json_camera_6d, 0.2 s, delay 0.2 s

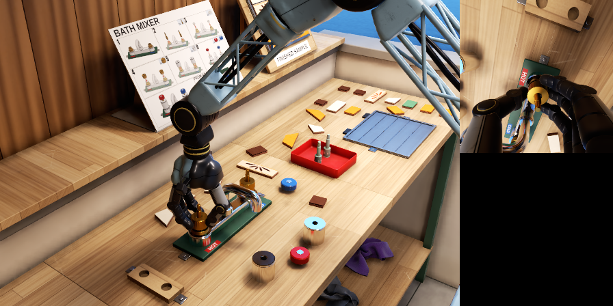R -72 155 1226, 1 87 48, -92 -18 34, 34, tips 0 -26 175, 30 15 175, 0 31 179, -30 15 175. Camera 820, -2 -87 -49
{"arm": {"position": [-0.072, 0.155, 1.226], "rotation": [-0.386, 0.451, -0.805, -0.923, -0.177, 0.343], "gripper": 0.034, "thumb": [0.000, -0.026, 0.175], "index": [0.030, 0.015, 0.175], "middle": [0.000, 0.031, 0.179], "ring": [-0.030, 0.015, 0.175]}}

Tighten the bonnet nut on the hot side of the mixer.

{"arm": {"position": [-0.075, 0.154, 1.226], "rotation": [-0.949, 0.163, -0.270, -0.315, -0.461, 0.829], "gripper": 0.019, "thumb": [0.000, -0.008, 0.169], "index": [0.030, 0.014, 0.175], "middle": [0.000, 0.012, 0.173], "ring": [-0.030, 0.015, 0.175]}}
